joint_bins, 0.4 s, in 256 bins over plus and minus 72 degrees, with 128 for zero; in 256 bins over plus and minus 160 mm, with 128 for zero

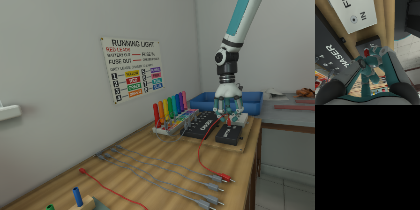R joints 26 29 123 11 35 -141, 437 -150 71, -5 14 -99, -28 95 15, 19, tips 0 29 98, 20 -6 147, 11 -8 118, 0 -11 116, -20 -6 147. Torso joints 659. Base. Camera 308 489 319, 59 -77 -24, -80 -58 -13

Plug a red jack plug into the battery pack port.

122 122 136 111 116 150 32 128 128 128 128 128 128 128 128 128 128 128 128 128 128 128 128 128 128 128
